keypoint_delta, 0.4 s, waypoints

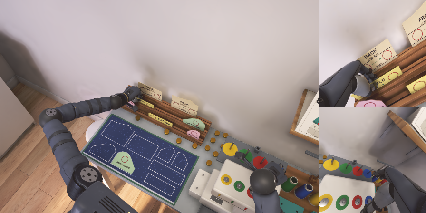R 360 977 327, 0 100 0, 80 0 61, 96, tips 15 -12 123, 21 106 124, 4 106 125, -13 107 122, -28 104 102. L -134 1233 867, 23 95 23, -47 32 -83, 0, tips 15 -39 124, 25 -51 125, 6 -51 125, -10 -40 63, -21 -39 57. Camera 2085, -2 83 55, 100 2 0

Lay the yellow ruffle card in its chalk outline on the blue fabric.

R500500500499500501501500498 L520449477484505489484507490t502485494i497510496m500506497r500500496l500500497
